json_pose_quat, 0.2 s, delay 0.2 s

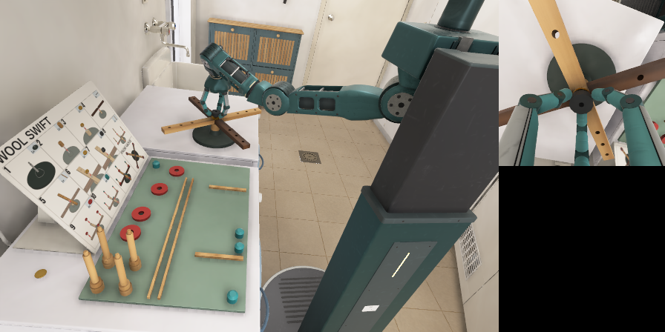R 483 450 112, 0 0 -100, -93 37 0, 37, tips 0 -27 152, 23 13 152, -23 13 153. Base. Camera -563 505 621, 79 -17 -58, -12 -99 12
{"arm": {"position": [0.483, 0.450, 0.112], "rotation": [0.000, -0.562, 0.827, 0.000], "gripper": 0.037, "thumb": [0.000, -0.027, 0.152], "index": [0.023, 0.013, 0.152], "middle": [-0.023, 0.013, 0.153]}, "base": [0.000, 0.000, 0.000]}

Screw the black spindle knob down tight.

{"arm": {"rotation": [0.001, -0.562, 0.827, 0.000], "gripper": 0.042, "thumb": [0.000, -0.029, 0.152], "index": [0.024, 0.014, 0.152], "middle": [-0.026, 0.014, 0.153]}}
